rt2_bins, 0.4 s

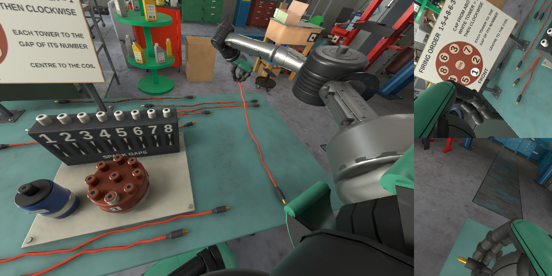R 646 -499 911, 20 -18 -96, -33 -94 11, 9, tips 15 35 124, 24 59 125, 7 59 125, -10 43 56, -22 42 51. L 462 387 1179, 13 26 -96, -85 53 3, 24, tips 15 -27 124, 24 -66 125, 6 -66 125, -10 -40 66, -22 -39 59. Base. Head -29 38. Camera 172 -41 1209, 53 -38 -75, -47 -87 11

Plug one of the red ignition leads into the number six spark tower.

0 128 128 128 128 127 128 255 128 128 128 128 128 128 128 128 128 128 128 128 128 128 128 128 128 129 129 128 128 191 128 128 128 128 128 128 128 128 128 128 128 128 128 128 128 74 108 128 128 128
